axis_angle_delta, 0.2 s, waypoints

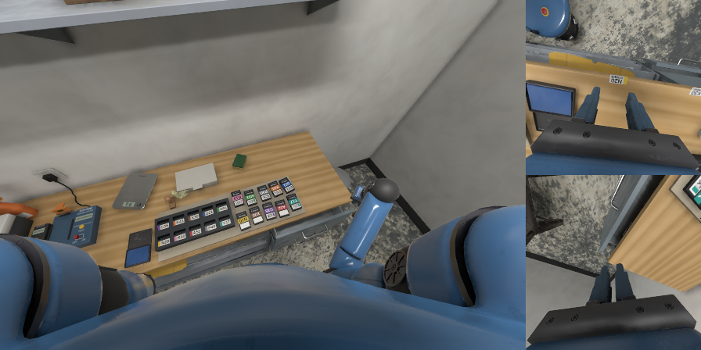R 381 -420 183, 25 -16 -95, 56 83 0, 13. L 162 664 58, 0 0 -100, -24 97 -1, 47. Base. Camera 99 -3 869, 54 -3 -84, -6 -100 0

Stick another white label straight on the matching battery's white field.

right position: 0.0 -0.1 -0.1
left position: -0.2 0.5 -1.5; rotation: 0.30 0.25 0.92 1.1
